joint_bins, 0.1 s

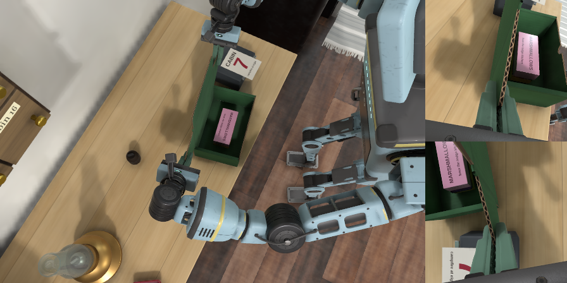R joints 104 41 -74 92 -85 82 -29, 552 -164 191, 8 37 -93, 98 -20 1, 3. L joints 92 22 -45 45 101 -98 -82, 622 160 170, -17 -75 -64, -97 23 0, 3. Torso joints 452. Base. Camera 535 393 1104, 2 -29 -96, -100 -6 0

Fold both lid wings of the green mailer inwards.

128 130 127 134 124 126 143 1 120 136 131 149 127 138 145 0 128 128 128 128
